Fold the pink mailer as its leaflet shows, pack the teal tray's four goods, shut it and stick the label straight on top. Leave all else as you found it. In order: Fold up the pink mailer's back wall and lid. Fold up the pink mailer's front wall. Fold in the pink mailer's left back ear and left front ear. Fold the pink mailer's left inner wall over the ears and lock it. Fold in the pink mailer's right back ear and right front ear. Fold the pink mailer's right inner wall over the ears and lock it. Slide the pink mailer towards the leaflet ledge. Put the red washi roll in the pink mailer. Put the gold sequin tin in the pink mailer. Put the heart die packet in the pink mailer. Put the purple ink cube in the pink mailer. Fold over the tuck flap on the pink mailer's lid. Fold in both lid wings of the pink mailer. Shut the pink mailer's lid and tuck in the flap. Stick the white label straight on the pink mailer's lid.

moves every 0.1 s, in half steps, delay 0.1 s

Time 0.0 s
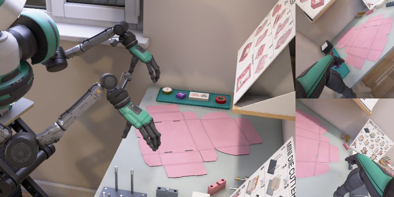C529 R492702532500600500591500459096t515488623i521606624m504606625r487607622l472604602e403695507 L493704650499600500409499542096t515512623i521394624m504394625r487393622l472396602e398693671

hold
E499490
E497465
E494433
E492409
E492403
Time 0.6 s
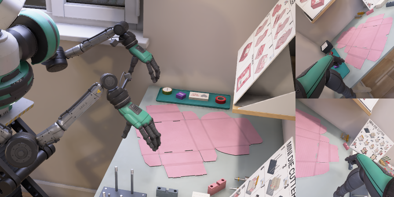C529 R492702532500600500591500459096t515488623i521606624m504606625r487607622l472604602e403695507 L493704650499600500409499542096t515512623i521394624m504394625r487393622l472396602e398693671

E494421
hold
hold
hold
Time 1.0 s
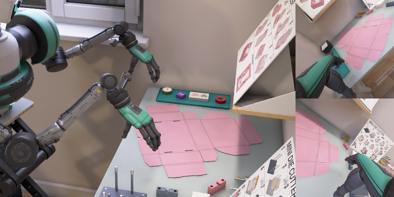C529 R492702532500600500591500459096t515488623i521606624m504606625r487607622l472604602e403695507 L493704650499600500409499542096t515512623i521394624m504394625r487393622l472396602e398693671

hold
hold
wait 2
R500494500 L500494500
R500478500e493488520 L500480500e502490494
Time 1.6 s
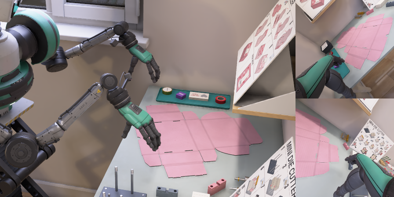C529 R492702532500600500591500459096t515488623i521606624m504606625r487607622l472604602e403695507 L493704650499600500409499542096t515512623i521394624m504394625r487393622l472396602e398693671

R498460500e486470535 L498462500e502476492
R498446502e482454539 L498448502500500498500e502462492
R496450502e484452535 L496450502e502460494
R498458500e484456533 L500456500e502460494
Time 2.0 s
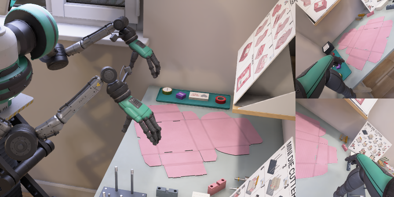C529 R492694533500600500591500459096t515488623i521606624m504606625r487607622l472604602e402689512 L493698650500600500409500542096t515512623i521394624m504394625r487393622l472396602e399689670

R502474498e483464529 L502470498500500502500e502466494
Re487482525 Le502482494
hold
hold
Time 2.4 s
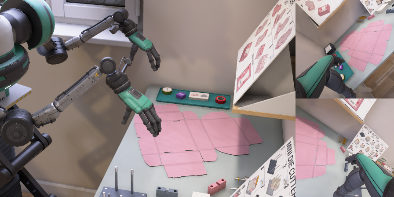C529 R492689533500600500591500459096t515488623i521606624m504606625r487607622l472604602e399682519 L493691650499600500409499542096t515512623i521394624m504394625r487393622l472396602e399683669

hold
hold
R498498500
R500500496
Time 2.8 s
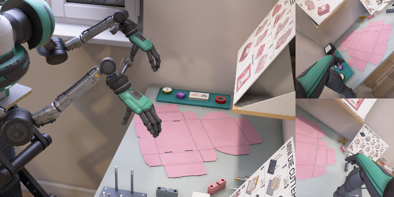C529 R492689533500600500591500459096t515488623i521606624m504606625r487607622l472604602e399682519 L493692650499600500409499542096t515512623i521394624m504394625r487393622l472396602e399683669

R505504484496496504500e505496482
R510510460488488507500e512488455
R516514427481484513500e516476423
R517514391479482517500e517462399
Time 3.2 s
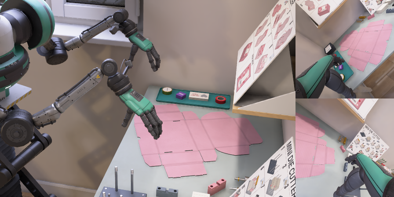C529 R493690529498600496593501463096t515488623i521606624m504606625r487607622l472604602e400681515 L493692650499600500409499542096t515512623i521394624m504394625r487393622l472396602e399683669

R515508363481484519500e514448385
R505498350485490519500e508442386
R499488358489496517500e501444404
R495484390493498514500e497454430
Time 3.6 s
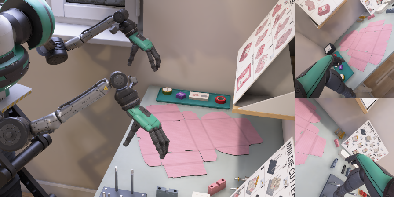C529 R495691500484597481595510472096t515488623i521606624m504606625r487607622l472604602e403669489 L493691650499600500409499542096t515512623i521394624m504394625r487393622l472396602e399683669

R495488436e496472460
R497494474498500502500
R498498496
hold
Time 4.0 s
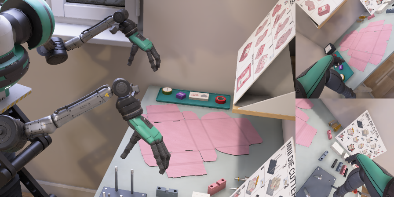C529 R494690488480596479595514472096t515488623i521606624m504606625r487607622l472604602e402666484 L493691650499600500409499542096t515512623i521394624m504394625r487393622l472396602e399683669

hold
hold
L500500498
L504506492500498502500e508506494
L511518481498496506500e517512485
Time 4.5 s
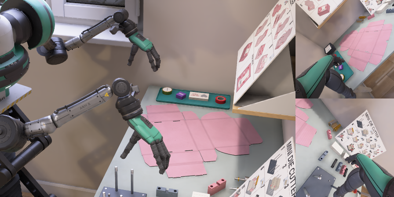C529 R494690488480596478595513472096t515488623i521606624m504606625r487607622l472604602e402666484 L493692649499600500409499541096t515512623i521394624m504394625r487393622l472396602e400683668

L520530465498494508500e527518475
L528536449498494510500e538522466
L535540432499494512500e550524456
L540538414501494514500e561524447
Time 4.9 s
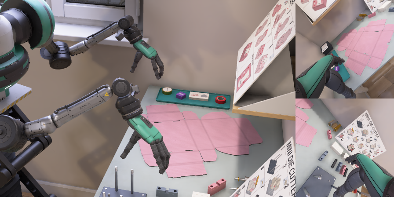C529 R494690488480596478595513472096t515488623i521606624m504606625r487607622l472604602e402666484 L497698642493600498408494538096t515512623i521394624m504394625r487393622l472396602e404686664

L545534398503494512500e567520439
L548524386508496510500e573516433
L548510378512496507500e576506428
L544498374516496503500e578498424
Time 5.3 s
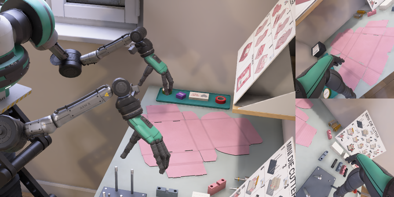C529 R494690488480596478595513472096t515488623i521606624m504606625r487607622l472604602e402666484 L507704618484599503407483534096t515512623i521394624m504394625r487393622l472396602e422690649

L538484374518494499500e574490423
L532474379522494495500e570484425
L527462389522492493500
L523456405521492489500
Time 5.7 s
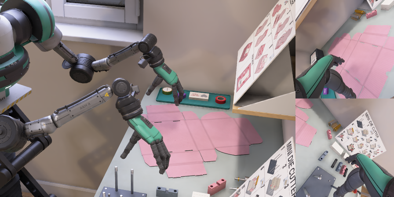C529 R494690488480596478595513472096t515488623i521606624m504606625r487607622l472604602e402666484 L514699594485597517406481527096t515512623i521394624m504394625r487393622l472396602e436687634

L516456423519494487500
L511460440515496489500
L508470458510496490500
L505480478
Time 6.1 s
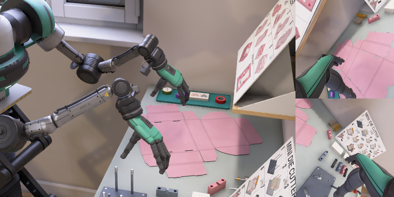C529 R494690488480596478595513472096t515488623i521606624m504606625r487607622l472604602e402666484 L517692583491596527404485522096t515512623i521394624m504394625r487393622l472396602e443683626

hold
L498498500500500500500
L498500500
hold
